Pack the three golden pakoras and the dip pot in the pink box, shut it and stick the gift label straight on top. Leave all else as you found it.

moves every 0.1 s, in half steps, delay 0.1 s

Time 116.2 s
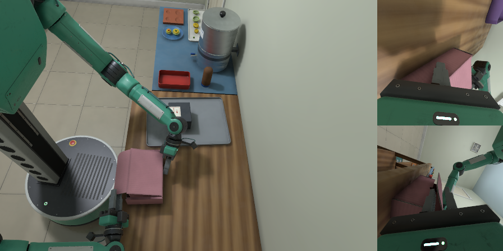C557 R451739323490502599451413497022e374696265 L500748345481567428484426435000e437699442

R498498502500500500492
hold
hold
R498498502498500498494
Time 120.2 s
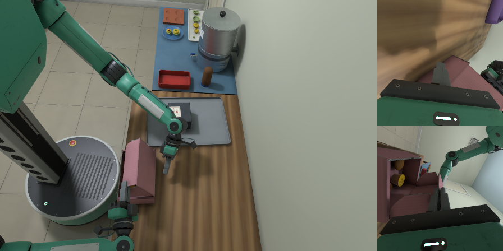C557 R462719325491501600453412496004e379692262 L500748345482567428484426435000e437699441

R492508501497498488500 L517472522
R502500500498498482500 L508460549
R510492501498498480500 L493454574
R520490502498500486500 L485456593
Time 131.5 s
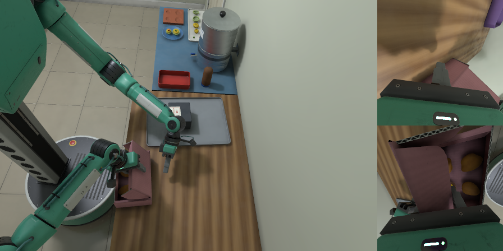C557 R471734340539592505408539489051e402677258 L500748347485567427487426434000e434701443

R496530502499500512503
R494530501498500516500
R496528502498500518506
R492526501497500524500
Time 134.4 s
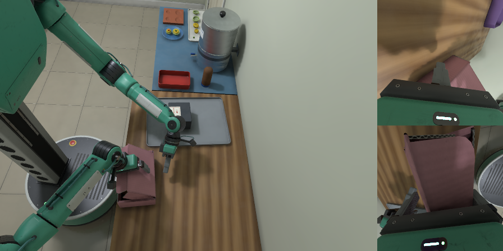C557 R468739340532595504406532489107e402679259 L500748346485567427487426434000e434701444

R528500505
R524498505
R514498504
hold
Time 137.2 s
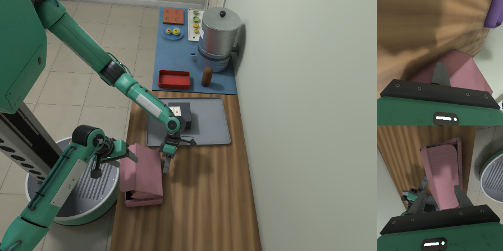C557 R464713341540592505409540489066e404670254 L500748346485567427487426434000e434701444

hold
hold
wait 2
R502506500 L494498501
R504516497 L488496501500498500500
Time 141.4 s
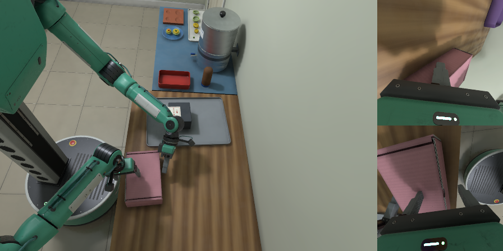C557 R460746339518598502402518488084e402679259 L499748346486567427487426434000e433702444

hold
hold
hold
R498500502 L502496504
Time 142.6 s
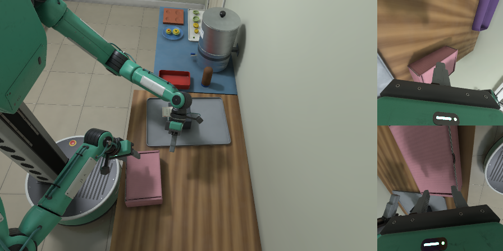C557 R465734359544589514411545497053e403685266 L506724364488567427488426434000e438698460

R535484623508508469500e534554605 L503428557500498500500
R536486619493506471500e546544618 L501452538
R536484619487504470500e547534627 L502476518
R536484619488504468500e543524628
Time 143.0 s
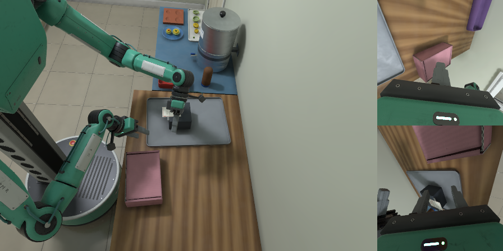C557 R473731386565575516424565505053e410697289 L506709376489567427489426434000e439696470

R536484615488504464500e537514623 L496498500
R534484605488502464500 L496498500
R528486584490498469500
R519492557493496475500
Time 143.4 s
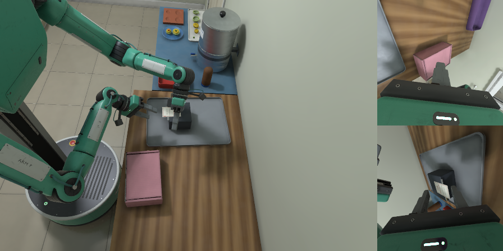C557 R481728411582557508443582500053e418701316 L506708377488567427489426434000e439696470

R509496527496498485500
R501498506
hold
hold
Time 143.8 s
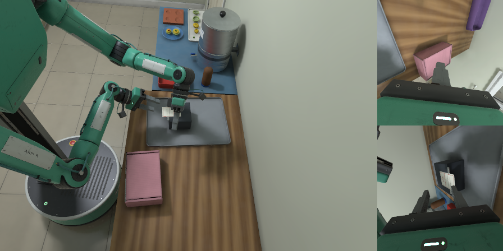C557 R484727420588547507454588496053e419701324 L507708377488567427489426434000e439696470

hold
hold
R498498496 L498498498
L498498496
R498498496
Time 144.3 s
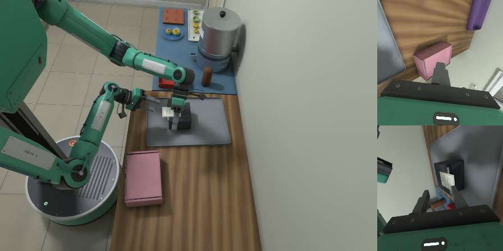C557 R484727419588547507453588496053e419701324 L507708377488567427489426434000e439696470

hold
hold
hold
R500518504
R501538506
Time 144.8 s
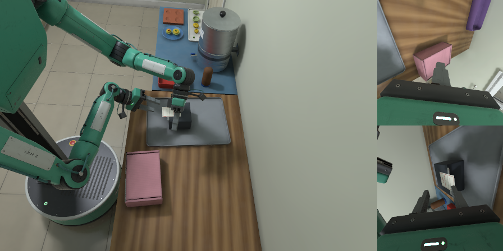C557 R484727419588547507453588496053e419701324 L507708377488567427489426434000e439696470

R503548508
R509550509e498502514
R515540506
R522526505502500500500
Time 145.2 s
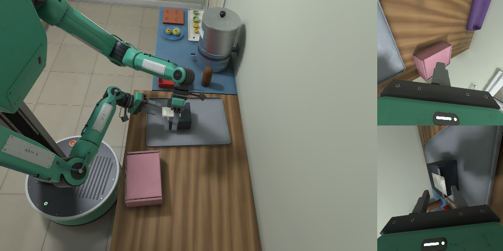C557 R486737421588547507453588496053e417702327 L507708377488567427489426434000e439696470

R526514505
R526504503
R526498501
R524498501
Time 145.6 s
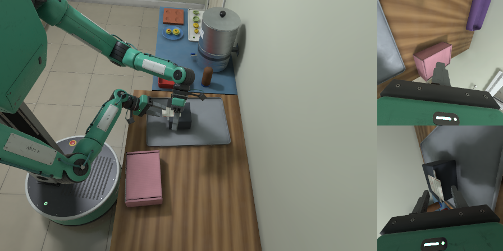C557 R492741422588547507453588497053e419701330 L507708377488567427489426434000e439696470

R514498500
hold
hold
R496498500500500500476
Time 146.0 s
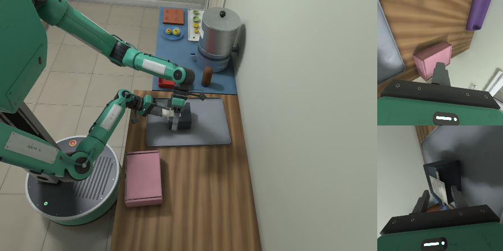C557 R495741422588547507453588497053e420700331 L507708377488567427489426434000e439696470

hold
hold
R498498498
R498496498500500500484
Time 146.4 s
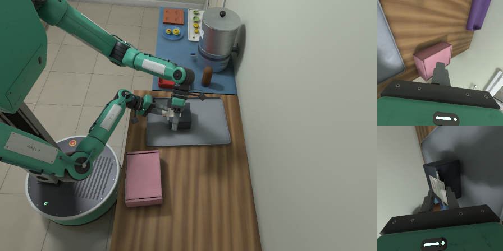C557 R495741423588547507453588496029e420700331 L507708377488567427489426434000e439696470

R496496498
R496496498500500500488
hold
R494500497
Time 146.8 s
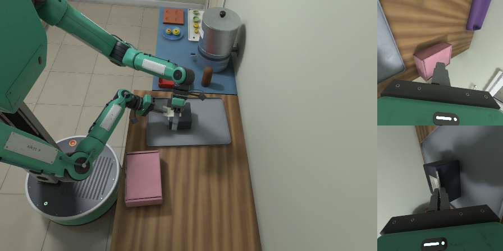C557 R495741422588547507453588496000e420700330 L507708377488567427489426434000e439696470

hold
hold
hold
R494476497 L493482509505498495500
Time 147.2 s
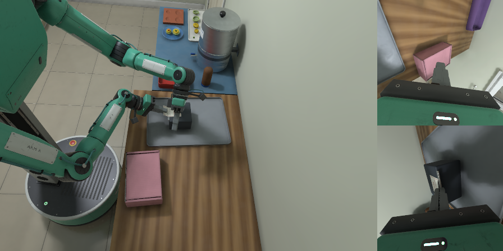C557 R495741422588547507453588496000e420700330 L507708377488567427489426434000e439696470

R492450497 L487462521509494489500
R494432499e519484490 L480438532513490479500
R497426494e522480485 L473424539516486468500
R492434465e513486459 L470424531515480460500
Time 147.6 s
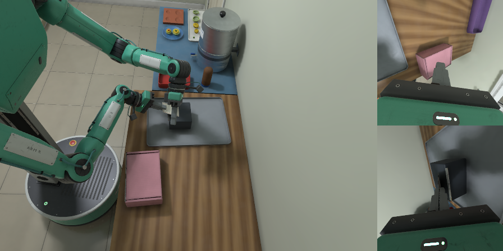C557 R494732422588547507453588496000e422699329 L504700381498572431486431429000e439695476

R484452430500498500500e501494428 L470434516510474455500
R478474401500498502500e488496400 L472450499500472454500
R474492380e478494384 L468466484491478457500
R473500378500498502500e468488381 L456488466489502476500
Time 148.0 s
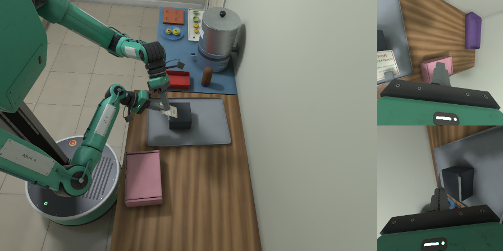C557 R491721408587548508452588496000e422697313 L498686386535571438479442421000e433696485

R471502376500498502500e462482379 L444510451490526499500
R473502376500500502500e456474382 L445538441494538519500
R473502378500498504500e452466385 L449560435494538534500
R473500378e447458387 L457576436495530540500
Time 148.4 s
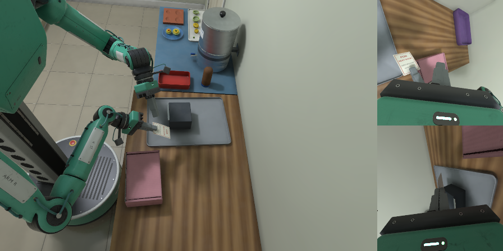C557 R485722381586550509450587495000e414693286 L487689376529565429467437429000e428700484

R473502378500500502500e443452392 L465588439499522542500
R472500380500500502500 L474590447499510540500
R473500390500498502500 L483584456502500534500
R478500415500498502500 L490568469503496525500
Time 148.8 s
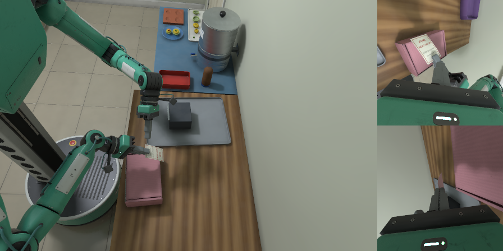C557 R480722354585552510449586494000e401682262 L480707363496567426477427436000e428703473

R487498444 L494544479502494516500
R493498473 L499522494
hold
L500498504
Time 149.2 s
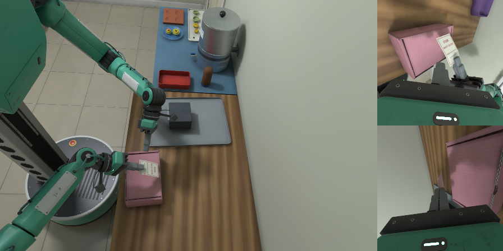C557 R477722340584553511448585494000e392675251 L479719357489567426490425434000e427705467

L498498502500500500500
L498498502
hold
R500498504 L500496504
hold
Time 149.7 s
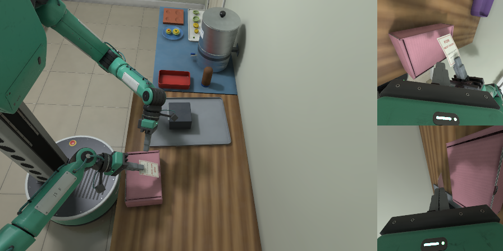C557 R477722340584553511448585494000e392675251 L479719357489567426490426434000e427705467

L500498504
hold
hold
hold
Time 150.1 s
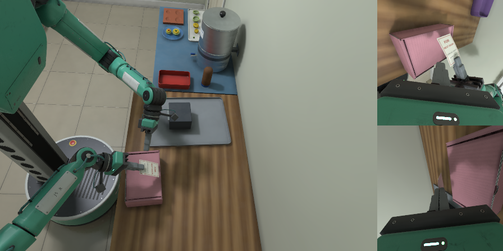C557 R477722340584553511448585494000e392675252 L479718358489567426490426434000e427705468

R492516503 L501508488
R483534504498500502500 L506520470
R479544504e493514507 L509530457
R480546502e491514507 L512534447
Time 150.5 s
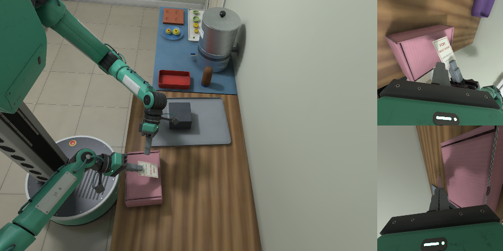C557 R475727340584553510447585493000e391677252 L481722353489567426490426434000e427705465

R479546504e489518509 L513538445
R479542504 L512536447
R484532502 L509530457
R490520501 L506520468
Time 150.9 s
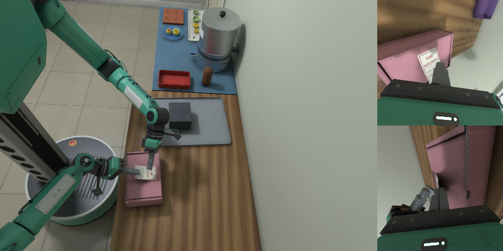C557 R470737341584553510447585493000e388680254 L484730341488567426490425434000e429705453

R494510503 L502510484
hold
R498496502
R498496502
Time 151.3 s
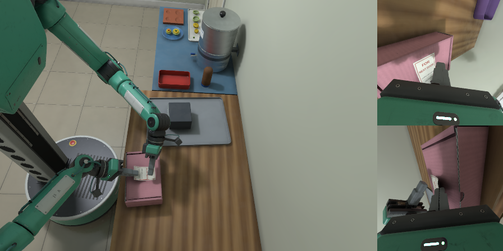C557 R470740341584553510447585493000e387682255 L485732337489567426490426434000e430704449

hold
hold
hold
hold
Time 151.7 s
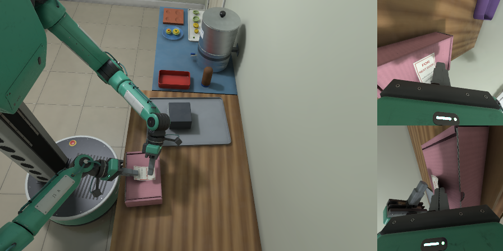C557 R469739341584553510447585493000e387682255 L485732338489567426490426434000e430704449

L501516508
L505532511
L503534510
L501526506
